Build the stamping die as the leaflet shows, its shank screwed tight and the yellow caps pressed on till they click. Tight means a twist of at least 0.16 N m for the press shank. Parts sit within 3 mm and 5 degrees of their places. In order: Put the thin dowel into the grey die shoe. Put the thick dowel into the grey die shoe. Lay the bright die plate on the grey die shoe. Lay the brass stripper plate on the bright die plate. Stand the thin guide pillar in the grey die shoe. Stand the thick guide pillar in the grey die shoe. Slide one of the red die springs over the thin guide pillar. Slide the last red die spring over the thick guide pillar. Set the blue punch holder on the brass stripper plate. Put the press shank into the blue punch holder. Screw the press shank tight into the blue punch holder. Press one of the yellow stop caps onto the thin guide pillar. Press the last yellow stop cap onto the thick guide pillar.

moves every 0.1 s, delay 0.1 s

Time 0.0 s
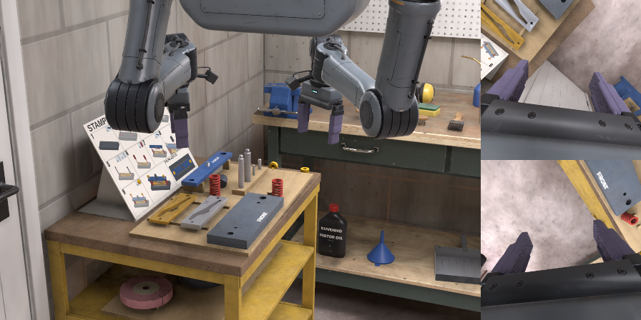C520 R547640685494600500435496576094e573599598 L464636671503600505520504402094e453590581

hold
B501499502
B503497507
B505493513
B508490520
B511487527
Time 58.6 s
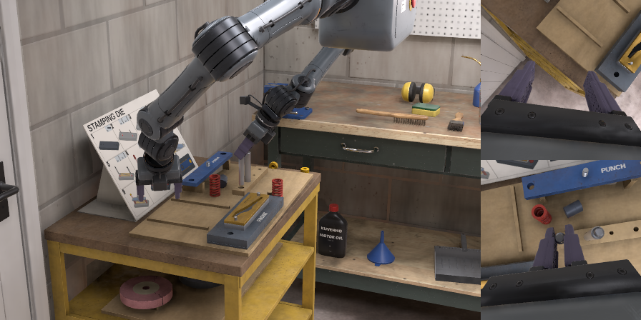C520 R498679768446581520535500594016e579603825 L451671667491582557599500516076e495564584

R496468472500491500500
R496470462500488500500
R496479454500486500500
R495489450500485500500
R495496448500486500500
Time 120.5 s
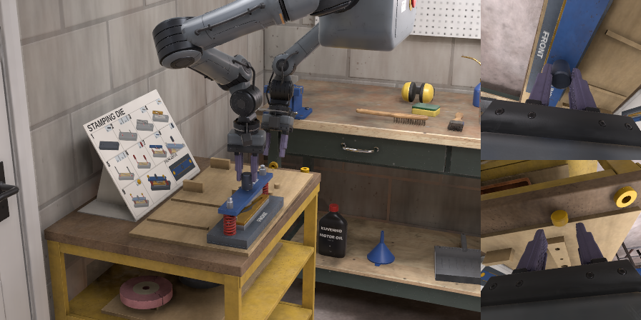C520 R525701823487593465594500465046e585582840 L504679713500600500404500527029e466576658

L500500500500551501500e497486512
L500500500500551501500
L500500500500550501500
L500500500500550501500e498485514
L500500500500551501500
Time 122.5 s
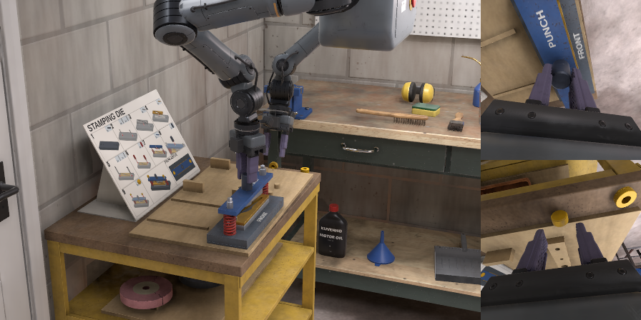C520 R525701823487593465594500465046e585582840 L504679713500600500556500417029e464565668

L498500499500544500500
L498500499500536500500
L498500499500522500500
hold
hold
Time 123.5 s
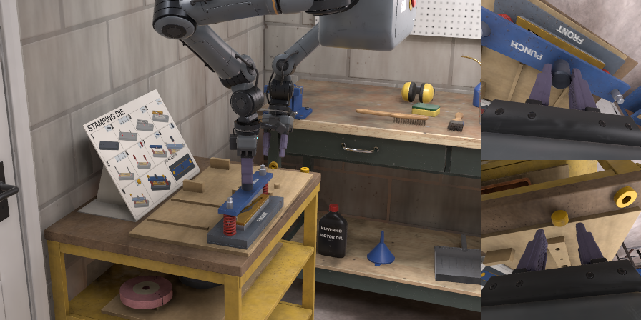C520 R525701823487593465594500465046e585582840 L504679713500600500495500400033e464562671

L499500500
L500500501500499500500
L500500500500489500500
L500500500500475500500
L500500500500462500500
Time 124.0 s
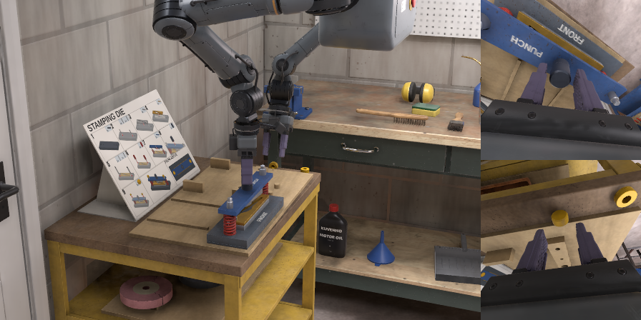C520 R525701823487593465594500465046e585582840 L504679713499600500507500400042e464562671

L500500500501454500500
L500500500501450500500
L500500500500449500500
L500500501500449500500
L501500500500449500500
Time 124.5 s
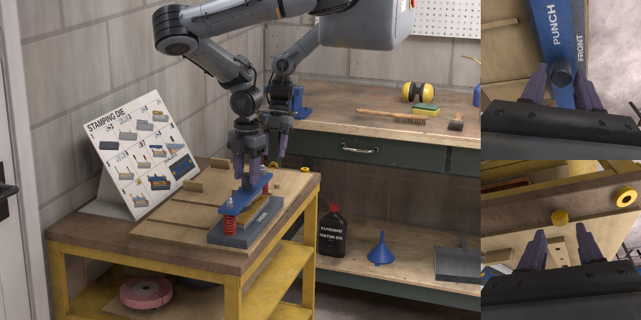C520 R525701823487593465594500465046e585582840 L504679713500600500576500436042e465570663

L500500500500449500500
L500500500500449500500
L500501500500449500500
L500501500500449500500
L500500500500449500500
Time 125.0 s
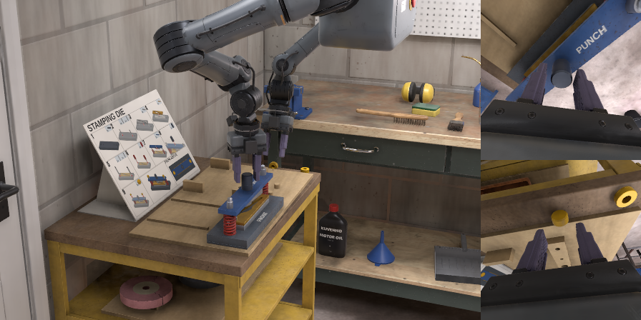C520 R525701823487593465594500465046e585582840 L504679713500600500593500536042e467578657

L500500500500449500500
L500500500500449500500
L500500500500449501500e504509495
L500500500500449501500e500500501
L500500501500448500500
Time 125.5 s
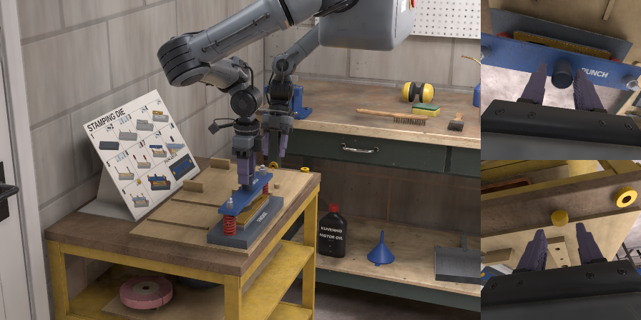C520 R525701823487593465594500465046e585582840 L504679713500600500523500597042e470585653

L500500501500448500500e499498501
L501500499500449500500e498497501
L500500500500449500500e499499499
L500500500500449500500e500500500
L500500500500449500500e501502499
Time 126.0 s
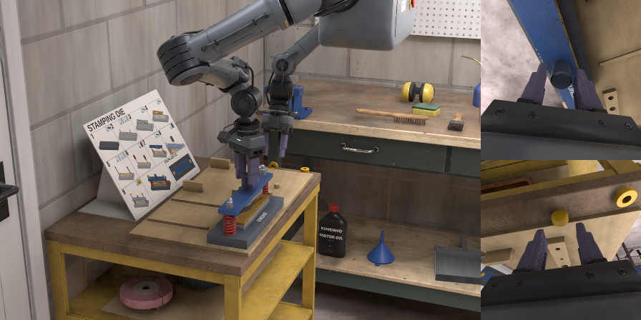C520 R525701823487593465594500465046e585582840 L504679713500600500432500573042e470584653

L500500500500450500500e499499501
L500500500500455500500e499499500
L499500501500463500500
L500500500500478500500
L500500499500492500500
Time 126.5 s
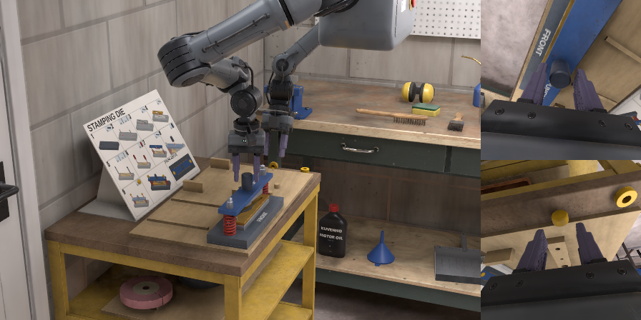C520 R525701823487593465594500465046e585582840 L504679713500600500400500501042e470585653

hold
L500500500
L501500500500500500460
L500500500500500500460
L500500500500500500460
hold
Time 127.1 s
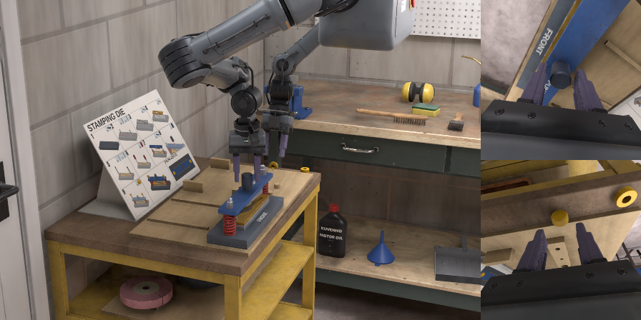C520 R525701823487593465594500465046e585582840 L504679713500600500400500498042e470586652

L500500500500500500463
hold
L499500500500501500500
L499500500500512500500
L499500500500525500500
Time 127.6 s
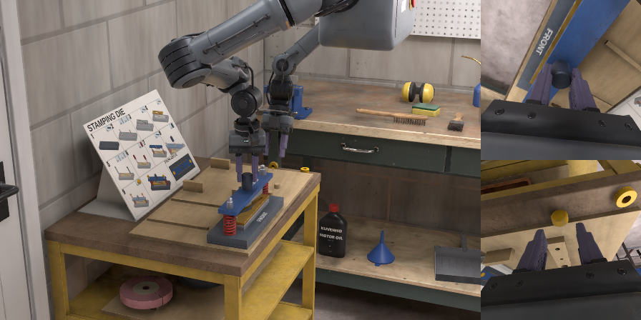C520 R525701823487593465594500465046e585582840 L504679713500600500400500498029e470586652

L500500500500537500500e495490506
L500500500500546500500
L500500500500550500500
L500500500500551500500e494486509
L500500500500551500500
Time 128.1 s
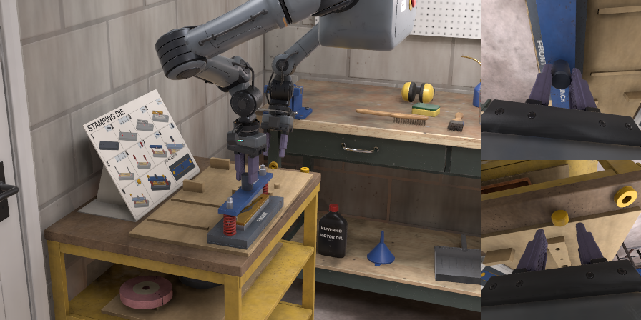C520 R525701823487593465594500465046e585582840 L504679713500600500418500557029e468581655

L500500500500551500500
L500500500500552500500
L501500499500552500500e496485512
L501500499500551500500
L500500499500551500500
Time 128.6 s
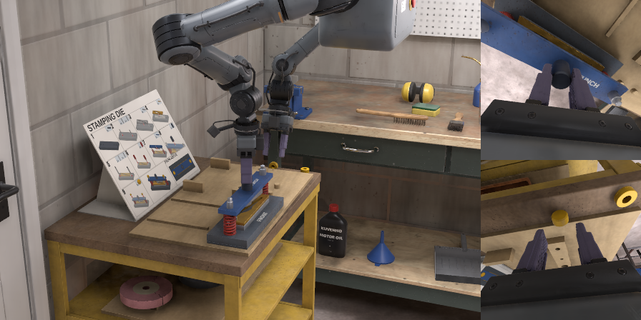C520 R525701823487593465594500465046e585582840 L504679713500600500511500599029e465573661

L500500499500551501500
L500500499500551501500e498483515
L500500498500551500500e499487511
L500500498500552500500e500495504
L500500498500552501500e500499501
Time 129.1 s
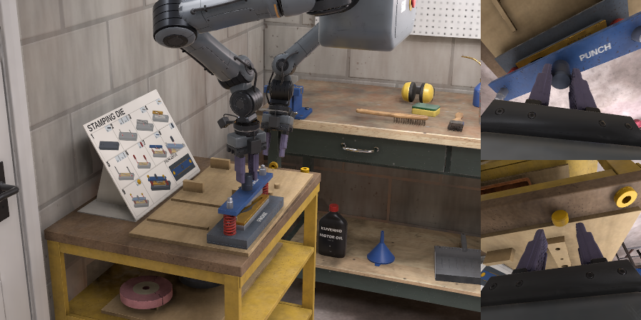C520 R525701823487593465594500465046e585582840 L504679713500600501588500548029e464566667

L500500498500551501500e500500500
L499500498500551500500e500502496
L499500498499551500500e500500500
L499500498500552501500e500500500
L499500498500552501500e500498501
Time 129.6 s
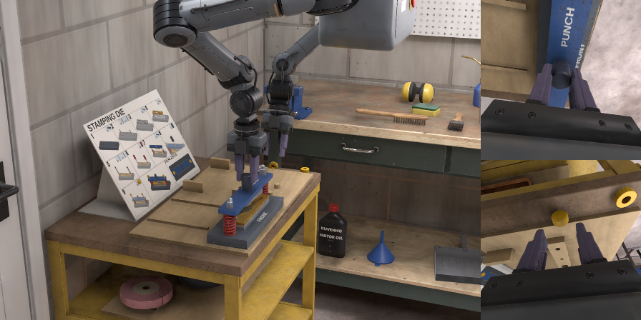C520 R525701823487593465594500465046e585582840 L504679713500600500589500454029e464566668

L499500498500551501500e500500499
L498500498500550501500e500499501
L498500499500545501500
L498500499500537501500
L498500499500522501500
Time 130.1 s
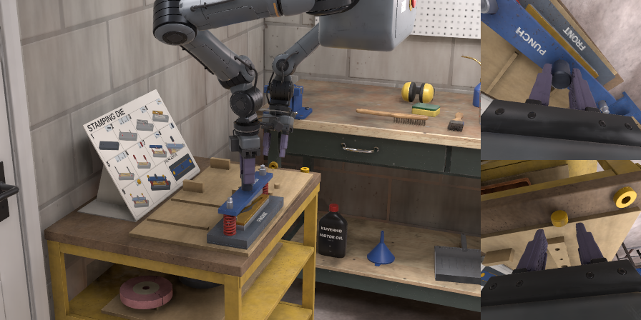C520 R526701823488593465594500465046e585582840 L504679713501600500523500403029e464564669

L498500499500508501500
hold
hold
L498500499500499501513
hold
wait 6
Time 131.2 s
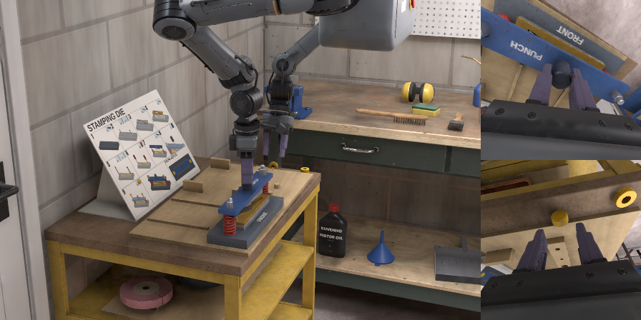C520 R525701823487593465594500465046e585582840 L504679713501600500495500400029e464562671

hold
hold
L501500501500495500500
L500500500500482500500
L500500500500469500500
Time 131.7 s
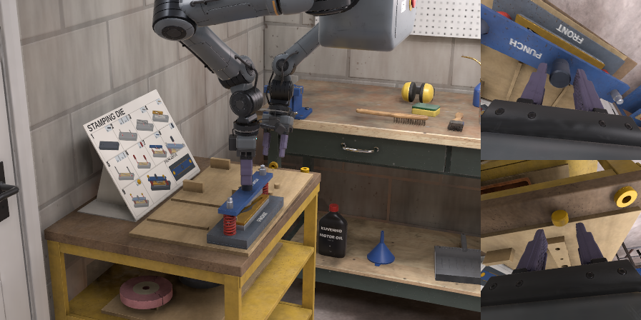C520 R525701823487593465594500465046e585582840 L504679713500600500498500400042e464563670

L500500500500458500500
L500500501501451500500
L500500500500449500500
L500500499500449500500
L500500500500449500500
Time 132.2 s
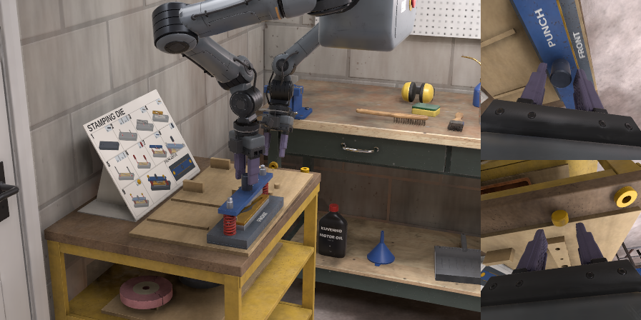C520 R525701823487593465594500465046e585582840 L504679713500600500570500429042e465570664

L500500500500449500500
L500500500500449500500
L500501500500449500500
L500501500500449500500
L500500500500449500500e504510493
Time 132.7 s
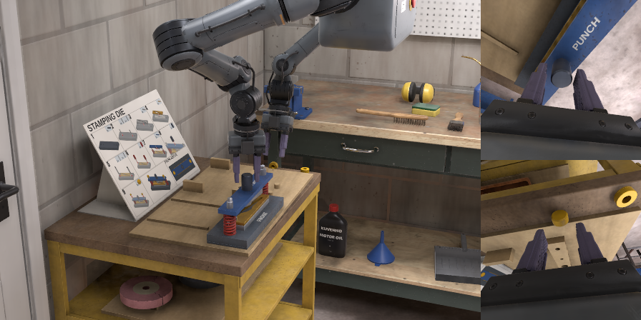C520 R525701823487593465594500465046e585582840 L504679713500600500600500508042e467578657

L500500500500449500500
L500500500500449500500
L501500500500449500500
L500500500500449500500e505509496
L500500500500449500500e500500501
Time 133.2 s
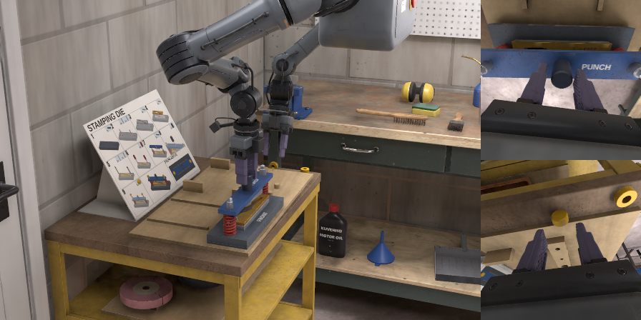C520 R525701823487593465594500465046e585582840 L504679713500600501541499591042e470584652

L500500500500448500500
L500500500500449500500e500499502
L500500500500449500500e500499502
L499500501500449500500e500499502
L500501499500449499500e500499501
